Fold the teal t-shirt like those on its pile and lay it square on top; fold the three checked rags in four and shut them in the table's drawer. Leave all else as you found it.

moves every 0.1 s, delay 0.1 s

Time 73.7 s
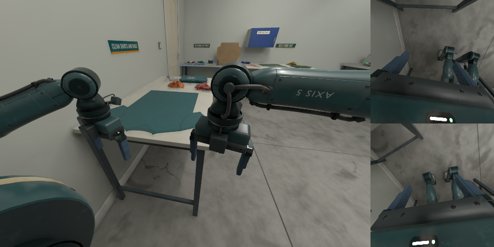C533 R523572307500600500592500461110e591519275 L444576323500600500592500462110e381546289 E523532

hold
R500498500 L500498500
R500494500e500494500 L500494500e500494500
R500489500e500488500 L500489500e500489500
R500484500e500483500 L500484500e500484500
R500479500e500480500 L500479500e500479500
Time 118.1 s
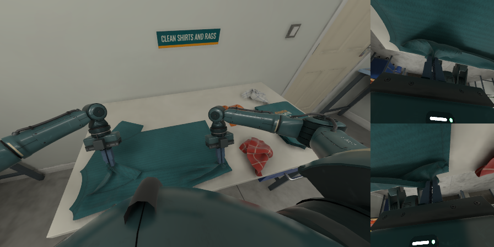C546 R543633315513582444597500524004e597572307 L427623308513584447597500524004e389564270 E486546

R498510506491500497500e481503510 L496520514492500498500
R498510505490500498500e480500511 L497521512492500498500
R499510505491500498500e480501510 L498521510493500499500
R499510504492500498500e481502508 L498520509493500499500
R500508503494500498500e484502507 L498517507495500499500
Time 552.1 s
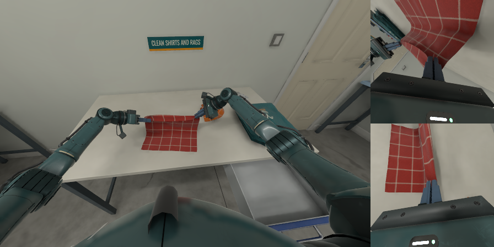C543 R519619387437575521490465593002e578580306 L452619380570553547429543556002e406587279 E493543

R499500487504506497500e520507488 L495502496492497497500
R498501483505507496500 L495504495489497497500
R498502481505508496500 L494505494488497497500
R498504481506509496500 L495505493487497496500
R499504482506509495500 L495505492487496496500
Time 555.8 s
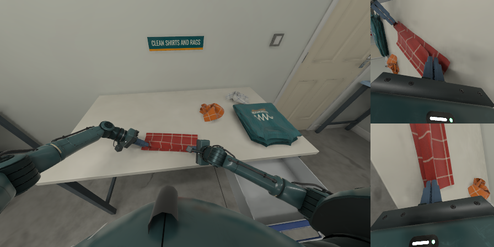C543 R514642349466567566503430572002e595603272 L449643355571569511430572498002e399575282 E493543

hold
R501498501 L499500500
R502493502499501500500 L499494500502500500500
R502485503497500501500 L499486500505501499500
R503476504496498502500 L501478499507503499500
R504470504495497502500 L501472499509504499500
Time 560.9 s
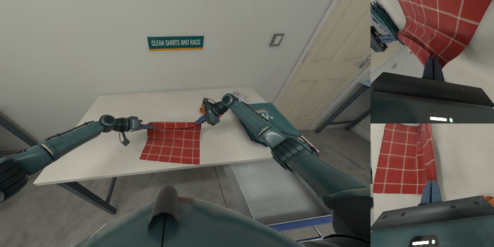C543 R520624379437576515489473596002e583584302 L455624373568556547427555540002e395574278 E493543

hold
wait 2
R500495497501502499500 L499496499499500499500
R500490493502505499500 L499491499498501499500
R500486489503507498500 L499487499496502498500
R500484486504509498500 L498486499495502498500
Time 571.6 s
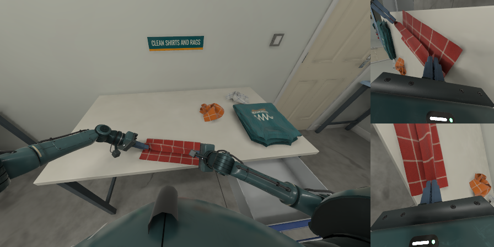C543 R516637339466568565508433574002e600602267 L452638348573567514432573505002e390569277 E493543

R501500498501501499500 L499500497
R501501495 L498501495499500501500
R500503492501501498500 L498503493499501501500
R500504491502501498500 L497504492498501501500
R500505490502502498500 L497505490498501501500
R500506489 L497505490498501501500
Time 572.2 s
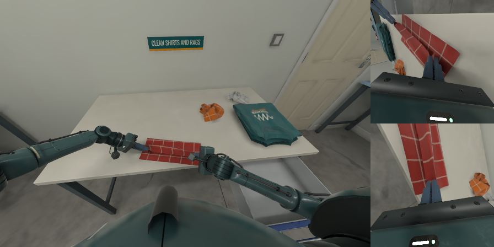C543 R516638336468567567508431572002e600603264 L451639346573567512432573505002e389569276 E493543

R500507490 L497507491497501501500
R500509491 L498507492497500501500
R500508494 L498506494497499501500
R501506496 L498504496498499501500
R501504498500500499500
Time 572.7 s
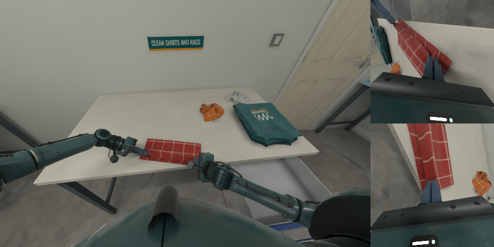C543 R515642331469566568508431571002e600605260 L451643341572569508431572503002e389569275 E493543

hold
hold
hold
R501495503499501499500 L499495502501500500500
R502488505497501500500 L499489505502500500500e498492502
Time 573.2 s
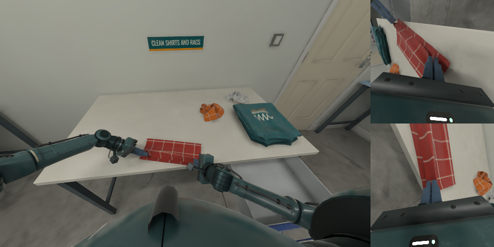C543 R515642330469567568508431572002e599606260 L451643341572569507431572502002e389569275 E493543

R502482508495500500500 L500483510504500500500
R502479511494500500500 L500480513505500500500
R502476514493500500500 L500478515506501499500
R502477516491500500500 L501478516507501499500
R503478519490499501500 L501480518507500499500
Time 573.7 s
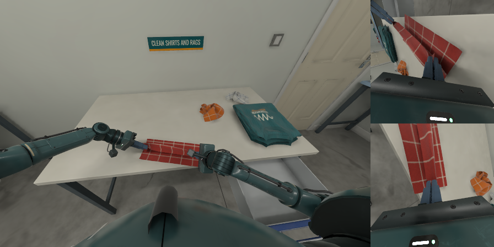C543 R516634334469572562509437577002e599603267 L451635346573568511431572508002e388566276 E493543

R503481521489499502500 L502482520507499499500
R503482524488499503500 L502483521508499498500
R503484526487499503500 L502485522508499498500
R503486527487499503500 L502488523508499498500
R503488528487499503500 L502491524508499499500
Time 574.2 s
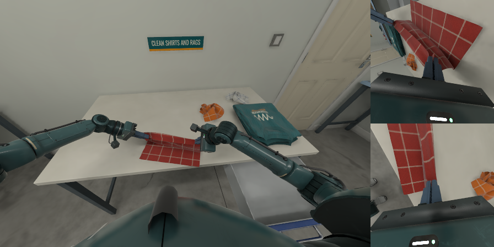C543 R517623347465582545510456589002e597597281 L453625357575563521434572519002e390565278 E493543

R503490529488499503500 L502494525509499499500
R503492529489499503500 L502495527509500500500
R503494529490499503500 L503497527509500500500
R503497529490499503500 L503499527509499500500
R502503526491499503500 L502504525508499500500
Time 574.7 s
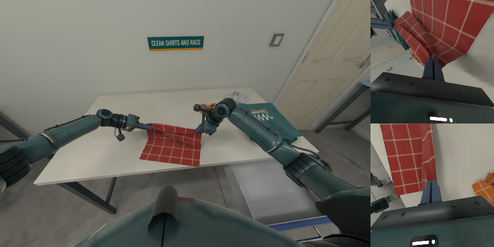C543 R519620360460587528511474596002e591591292 L454623369575559530434569529002e397568283 E493543

R502508523493500502500 L502508522506499501500
R502510518496500501500 L502511517504499501500
R501509514497500500500 L501510513504499501500
L500506507502499500500
R500501502
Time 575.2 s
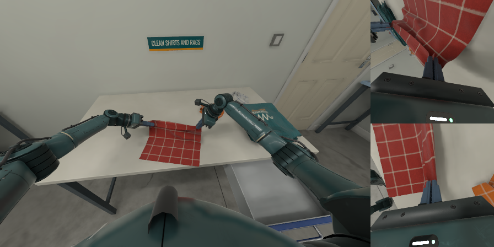C543 R520624371458589517511486598002e583587299 L455627380574556537433565535002e407572289 E493543

hold
hold
L500500500
R500500500
R500500498501500500500 L500500498
R499500494502500499500 L499500495499500500500e493496498
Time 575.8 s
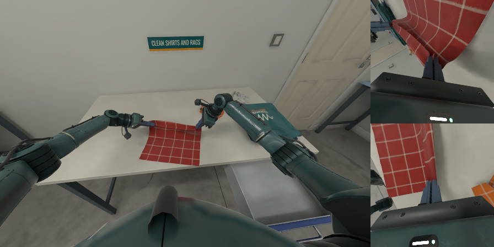C543 R520624372458589518511486598002e583587299 L456627380574556537433566535002e408573289 E493543

R499500490504500499500 L498500490498501500500
R498500485506500499500 L498499487497501500500
R499501482508501499500 L499500484496502500500
R499501480509501498500 L499500482495502500500
R498501480509500498500 L498500481494501500500
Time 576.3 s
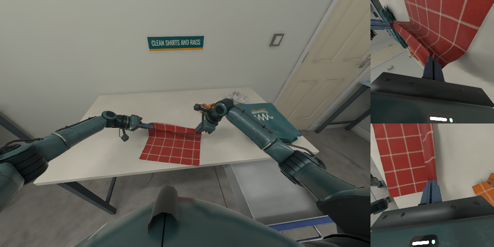C543 R519624365460587528511475596002e588590294 L455627374575558533434567533002e402571287 E493543

R498502480509500498500 L498501481493501500500
R498504480510501498500 L498503482493501500500
R498506480511501497500 L498505483492501501500
R498507480511501497500 L497506483492501501500
R499508481510501497500 L497506483492501501500
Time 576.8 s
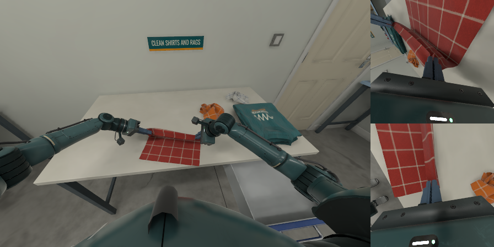C543 R518626354464582544510457590002e595595285 L454628365575562524433571524002e397569283 E493543

R499509482510501497500 L498508483492500501500
R498510483510501498500 L498509484492499501500
R498512483510500498500 L498510484492499501500
R498513484509500498500 L498512484493499501500
R498514485509501498500 L499513485493498501500e497498498
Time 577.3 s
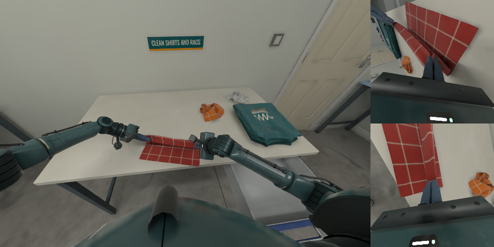C543 R517631344468574559509441580002e598600275 L453633356574566515432572514002e394568281 E493543

R498516486509501499500 L499514487493498502500
R498516487508501499500 L499513489494499502500
R499516488506500499500 L499514489495500501500
R499514491505500499500 L499513491
R499511494504500499500 L500510494498500501500
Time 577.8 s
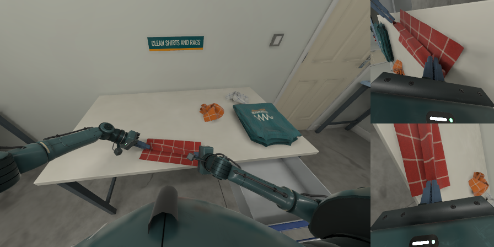C543 R516640337470566568508430571002e598605265 L453641349572569509430572505002e393569280 E493543

R499507496 L500506496
R500503498501500500500
R500501499
hold
hold
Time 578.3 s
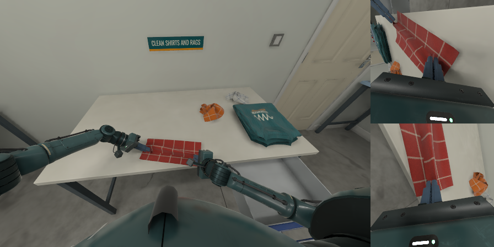C543 R516642336470564570507428569002e598606261 L453643348571570508430571504002e394570280 E493543

hold
R500500500500500500510 L499500500500500500510
L498500499
R501500498 L497500497
R501500495 L496500495
R501500492 L494501492
R501500490500500500503 L493501489
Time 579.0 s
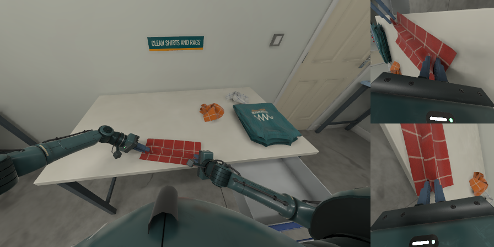C543 R516642335470564570507428569012e598606260 L452643347571570508430571504012e392570278 E493543

R502499487 L490500488
R502499484500500500503 L489500487500500500504
R503498484 L488499486
R503496484 L488497485500500499507
R502492485497500500500 L489493486
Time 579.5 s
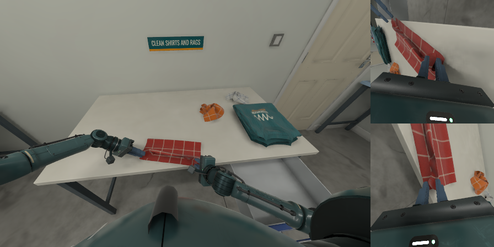C543 R517642328470564570507428569018e601606256 L446643340571570509430571504016e387568273 E493543

R501489486494500499500 L490489487
R502484489491500499500 L491482490
R502479491489500499503 L492476491e487482489
R501476493488500498500 L494472493e489474495
R500477494488500498500 L496473495499500500500e492471499
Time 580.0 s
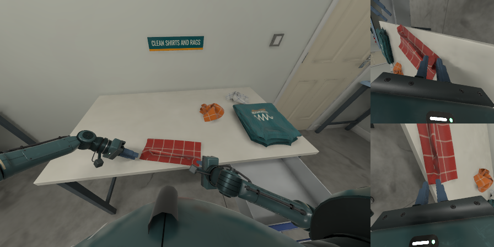C543 R518636321471571564507435576019e603604258 L441637334572569509430572504020e380563266 E493543

R500485496491500499500 L498483498
R500494499
hold
L500500500
R500501500500500500497
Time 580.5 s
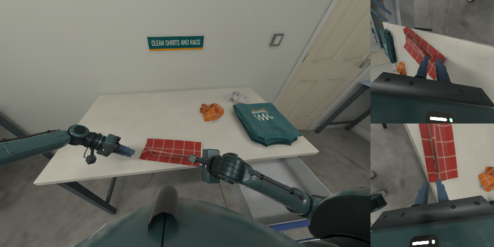C543 R518628319472580553506447584021e601603264 L440628332572569508430572504020e378555265 E493543

R500501501499500500500 L501501501502502502500
R500501503498500500497 L502502502504504504500
R500502505497501500500 L504502503507506506500
R500503506496501500500 L505503504509508507496
R501503506496501499500 L505504505510509508500
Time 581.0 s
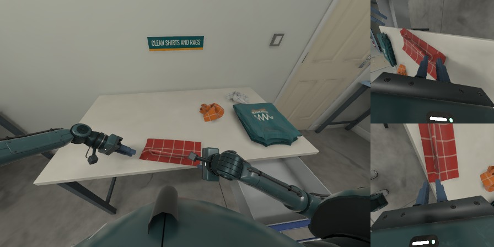C543 R518628320473582551506449586017e600603265 L441628333568572509427567511020e378554266 E493543

R501503507495501499495 L505505504510510509496
R500504507495502500500 L505504504510510509500
R500505507495502500500 L506504505510510509497
R500505506495501499500 L506505505511510509500
R500504506494501499497 L505505505511509509500
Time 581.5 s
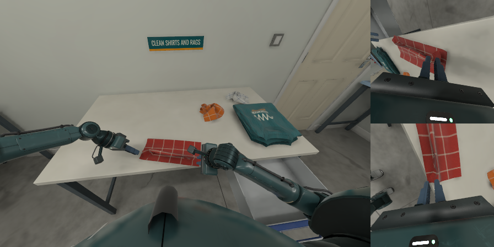C543 R518631324475586543509457590012e597603269 L444631336557581512422549539011e380553270 E493543

R500505506494502500500 L505505505511509509500
R500505507495502500500 L505505504510510509500
R500506506495501499500 L506505504508511509500
R500505505495501498500 L506505504506513509497e510495514
R500505506495501498500 L506506503504514509500e512494516
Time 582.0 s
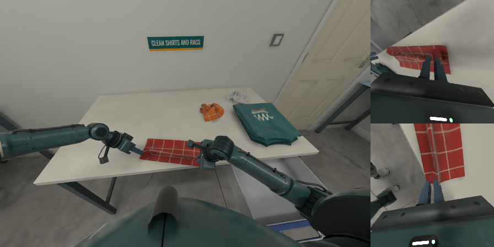C543 R518633328477591535510466594009e594604272 L447633338546587517425527560011e383551274 E493543

R499506506494500498503 L506505503503514509497
R500507506494500497503 L506505503503514509500
R500506506495501497488 L506506503503514509495
R499507505495501498500 L506506503503514508500
R499508504495501498500 L505507503503514508500
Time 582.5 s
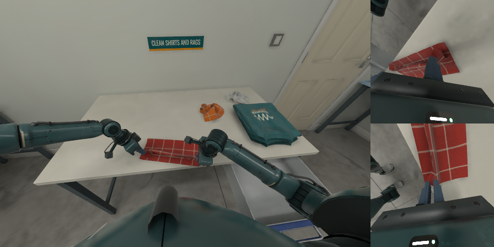C543 R518637331481595526510476596004e590603277 L450636340534593512440512580000e389549282 E493543

R500509504495501497500 L504508502503514509500
R499510503495500497500 L503509502503514509500
R499512503496500498500 L502511502502514507500
R500513503497501498500 L501514501501513506500
R500512502498501498500 L500512501501511505500
